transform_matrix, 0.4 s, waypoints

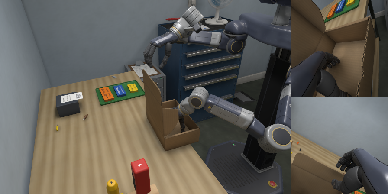R 613 -25 1132, 33 12 -94, 94 -5 33, 31, tips 15 24 124, 21 70 125, 4 70 125, -13 70 121, -27 73 109. L 558 21 817, 1 1 -100, -65 76 0, 89, tips 15 5 124, 21 -98 126, 4 -100 125, -12 -99 122, -27 -97 106. Base. Camera 895 700 1480, -25 -80 -54, -94 33 -6
right matrix: 0.006 0.944 0.330 0.613 0.991 -0.050 0.124 -0.025 0.133 0.326 -0.936 1.132; gripper: 0.031; thumb: 0.015 0.024 0.124; index: 0.021 0.070 0.125; middle: 0.004 0.070 0.125; ring: -0.013 0.070 0.121; little: -0.027 0.073 0.109
left matrix: -0.758 -0.652 0.009 0.558 -0.652 0.758 0.007 0.021 -0.011 0.000 -1.000 0.817; gripper: 0.089; thumb: 0.015 0.005 0.124; index: 0.021 -0.098 0.126; middle: 0.004 -0.100 0.125; ring: -0.012 -0.099 0.122; little: -0.027 -0.097 0.106
base: 0.000 0.000 0.000

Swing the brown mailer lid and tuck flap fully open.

right matrix: 0.018 0.978 0.210 0.643 1.000 -0.018 0.001 -0.025 0.004 0.210 -0.978 1.119; thumb: 0.015 0.024 0.125; index: 0.021 0.070 0.126; little: -0.027 0.072 0.109
left matrix: -0.758 -0.651 -0.024 0.555 -0.652 0.758 0.029 0.022 -0.001 0.038 -0.999 0.808; gripper: 0.087; middle: 0.005 -0.095 0.127; ring: -0.013 -0.099 0.122; little: -0.028 -0.100 0.105
